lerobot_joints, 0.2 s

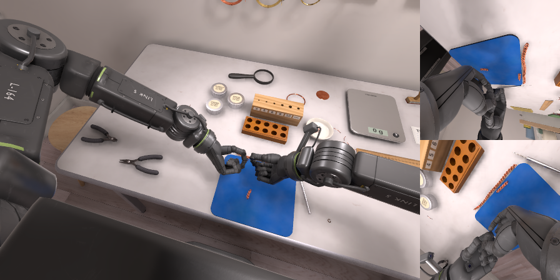R joints 65 50 -94 126 -119 42 -10, 392 -9 839, 9 97 -25, 13 -26 -96, 2, tips 15 29 91, 15 50 92, 5 37 62, -8 34 55, -18 33 50. L joints 90 40 -130 114 -16 17 -60, 389 -5 834, 26 -96 -7, 58 9 81, 0, tips 14 -34 90, 16 -43 92, 6 -37 55, -8 -35 49, -18 -35 44. Torso joints 669. Camera 121 20 1325, 52 15 -84, 28 -96 0
{"right_j1.pos": 64.6, "right_j2.pos": 50.3, "right_j3.pos": -93.8, "right_j4.pos": 126.1, "right_j5.pos": -119.1, "right_j6.pos": 41.8, "right_j7.pos": -10.3, "right_grip.pos": 2, "right_thumb_x.pos": 14.6, "right_thumb_y.pos": 29.2, "right_thumb_z.pos": 90.6, "right_index_x.pos": 15.0, "right_index_y.pos": 50.1, "right_index_z.pos": 92.2, "right_middle_x.pos": 5.2, "right_middle_y.pos": 36.5, "right_middle_z.pos": 62.4, "right_ring_x.pos": -8.0, "right_ring_y.pos": 33.7, "right_ring_z.pos": 55.4, "right_little_x.pos": -17.7, "right_little_y.pos": 32.6, "right_little_z.pos": 50.0, "left_j1.pos": 90.4, "left_j2.pos": 40.4, "left_j3.pos": -129.7, "left_j4.pos": 114.1, "left_j5.pos": -15.7, "left_j6.pos": 16.8, "left_j7.pos": -60.2, "left_grip.pos": 0, "left_thumb_x.pos": 13.9, "left_thumb_y.pos": -33.9, "left_thumb_z.pos": 90.1, "left_index_x.pos": 16.4, "left_index_y.pos": -43.4, "left_index_z.pos": 92.1, "left_middle_x.pos": 5.6, "left_middle_y.pos": -37.1, "left_middle_z.pos": 55.2, "left_ring_x.pos": -8.4, "left_ring_y.pos": -34.9, "left_ring_z.pos": 49.2, "left_little_x.pos": -18.0, "left_little_y.pos": -34.7, "left_little_z.pos": 44.1, "t1.pos": 668.5}

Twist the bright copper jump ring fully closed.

{"right_j1.pos": 64.2, "right_j2.pos": 48.2, "right_j3.pos": -92.6, "right_j4.pos": 127.7, "right_j5.pos": -123.0, "right_j6.pos": 49.5, "right_j7.pos": 1.0, "right_grip.pos": 2, "right_thumb_x.pos": 14.7, "right_thumb_y.pos": 29.2, "right_thumb_z.pos": 90.6, "right_index_x.pos": 14.8, "right_index_y.pos": 49.2, "right_index_z.pos": 92.0, "right_middle_x.pos": 5.1, "right_middle_y.pos": 36.7, "right_middle_z.pos": 62.7, "right_ring_x.pos": -8.1, "right_ring_y.pos": 33.6, "right_ring_z.pos": 55.5, "right_little_x.pos": -17.5, "right_little_y.pos": 32.6, "right_little_z.pos": 50.1, "left_j1.pos": 90.1, "left_j2.pos": 40.0, "left_j3.pos": -130.1, "left_j4.pos": 113.4, "left_j5.pos": -13.1, "left_j6.pos": 17.8, "left_j7.pos": -56.9, "left_grip.pos": 0, "left_thumb_x.pos": 14.0, "left_thumb_y.pos": -37.0, "left_thumb_z.pos": 88.9, "left_index_x.pos": 16.9, "left_index_y.pos": -40.2, "left_index_z.pos": 90.0, "left_middle_x.pos": 5.6, "left_middle_y.pos": -37.1, "left_middle_z.pos": 54.8, "left_ring_x.pos": -8.6, "left_ring_y.pos": -35.4, "left_ring_z.pos": 48.6, "left_little_x.pos": -18.3, "left_little_y.pos": -35.5, "left_little_z.pos": 43.5, "t1.pos": 668.5}
